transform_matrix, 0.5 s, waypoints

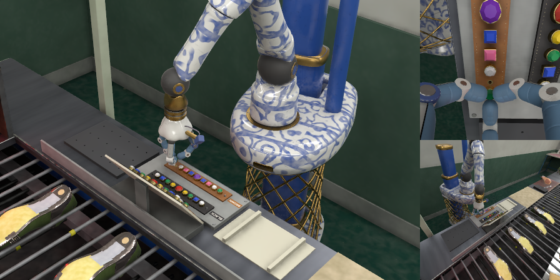R 340 -183 30, -2 -2 -100, 67 -74 0, 8, tips 0 -12 133, 10 6 133, -10 6 132. Base. Camera 1563 471 1068, -75 -34 -57, -42 91 2
matrix: 0.741 0.671 -0.020 0.340 0.670 -0.742 -0.024 -0.183 -0.031 0.005 -1.000 0.030; gripper: 0.008; thumb: 0.000 -0.012 0.133; index: 0.010 0.006 0.133; middle: -0.010 0.006 0.132
base: 0.000 0.000 0.000

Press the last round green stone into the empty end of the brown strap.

matrix: 0.741 0.671 0.001 0.341 0.671 -0.741 0.026 -0.181 0.018 -0.019 -1.000 0.022; gripper: 0.000; thumb: 0.000 -0.002 0.125; index: -0.002 -0.002 0.122; middle: 0.000 -0.001 0.124
